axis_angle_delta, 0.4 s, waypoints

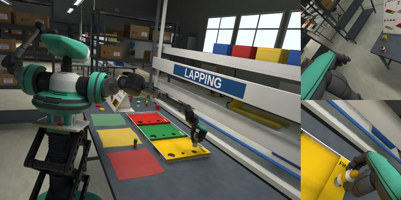R -9 -821 952, 1 1 -100, 48 -88 0, 22, tips 15 26 125, 25 65 125, 6 63 125, -10 43 56, -22 42 51. L 440 320 1310, 0 0 -100, -100 0 0, 96, tips 15 12 123, 21 -106 124, 4 -106 125, -13 -107 122, -28 -104 102. Base. Camera -1154 -587 1491, 96 5 -27, 9 -99 11

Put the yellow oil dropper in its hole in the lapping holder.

right position: -0.2 -0.1 -0.4; rotation: 0.47 -0.88 -0.13 0.1; gripper: 0.8; thumb: 0.2 1.2 -0.3; index: -0.2 -0.8 -0.2; middle: 0.1 -0.4 -0.2; ring: 0.0 0.0 0.0; little: 0.1 -0.1 0.1
left position: -0.2 -0.1 0.1; rotation: 0.52 0.84 0.16 0.2
base: -0.1 0.0 0.0
